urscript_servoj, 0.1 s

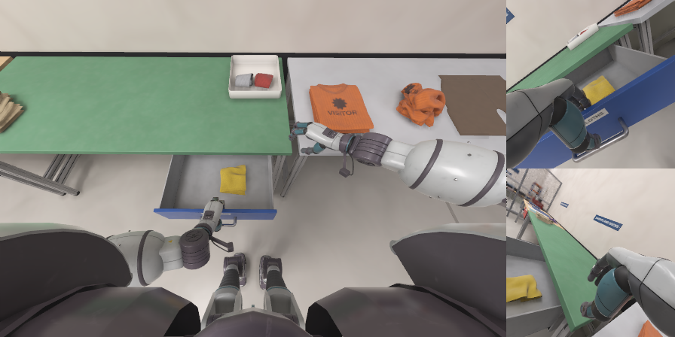R joints 42 74 -66 125 28 -9 33, 516 -185 944, 32 35 -88, 59 65 47, 50, tips 21 23 153, 29 93 154, 5 93 154. L joints 14 56 -77 135 -28 -76 89, 266 145 753, 9 0 -100, -100 1 -9, 52, tips 21 -22 153, 30 -94 155, 6 -94 155. Torso joints 555. Base. Head 0 63. Camera 111 0 1514, 45 0 -89, 0 -100 0
servoj([0.7363, 1.2918, -1.1556, 2.1792, 0.4830, -0.1485, 0.5739]) # right
rq_move(149) # right
set_thumb([0.021, 0.023, 0.153]) # right
set_index([0.029, 0.093, 0.154]) # right
set_middle([0.005, 0.093, 0.154]) # right
servoj([0.2477, 0.9777, -1.3386, 2.3503, -0.4813, -1.3187, 1.5512]) # left
rq_move(143) # left
set_thumb([0.021, -0.022, 0.153]) # left
set_index([0.030, -0.094, 0.155]) # left
set_middle([0.006, -0.094, 0.155]) # left
set_torso([0.555])
set_base([0.000, 0.000, 0.0000])
set_head([0.0008, 1.0986])

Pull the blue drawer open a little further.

servoj([0.7359, 1.2920, -1.1547, 2.1799, 0.4825, -0.1492, 0.5742]) # right
rq_move(148) # right
set_thumb([0.022, 0.023, 0.153]) # right
servoj([0.2378, 0.9789, -1.3419, 2.3544, -0.4930, -1.3229, 1.5540]) # left
rq_move(149) # left
set_index([0.030, -0.092, 0.154]) # left
set_middle([0.006, -0.092, 0.154]) # left
